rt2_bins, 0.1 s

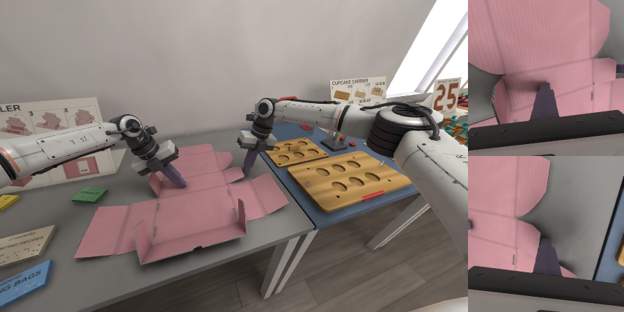R 582 -206 17, 0 26 -97, -2 -96 -26, 0. L 588 38 17, -1 -38 -93, -2 -92 38, 0. Base. Camera 152 -26 439, 77 -24 -60, -29 -96 0

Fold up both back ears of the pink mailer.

0 128 131 129 128 128 128 255 128 128 128 128 128 128 255 128 128 128
